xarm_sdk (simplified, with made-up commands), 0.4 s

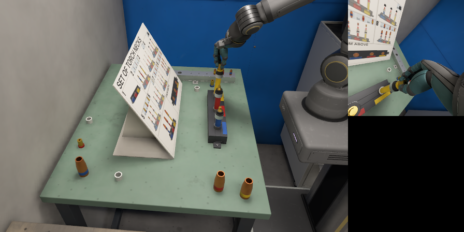R 419 -90 171, -1 1 -100, 42 -91 -2, 7, tips 10 29 104, 20 46 105, 5 51 105. Base. Camera 515 743 627, 6 -76 -64, -100 -8 0
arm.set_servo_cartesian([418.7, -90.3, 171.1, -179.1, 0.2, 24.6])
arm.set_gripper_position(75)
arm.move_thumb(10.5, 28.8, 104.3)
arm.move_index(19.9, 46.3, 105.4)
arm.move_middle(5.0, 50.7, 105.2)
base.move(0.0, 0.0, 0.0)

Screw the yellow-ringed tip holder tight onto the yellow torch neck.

arm.set_servo_cartesian([420.5, -91.8, 171.7, -180.2, -0.1, -15.3])
arm.set_gripper_position(0)
arm.move_thumb(14.5, 35.7, 102.4)
arm.move_index(19.1, 43.7, 104.5)
arm.move_middle(5.2, 46.5, 103.9)
base.move(-0.1, -0.1, 0.0)
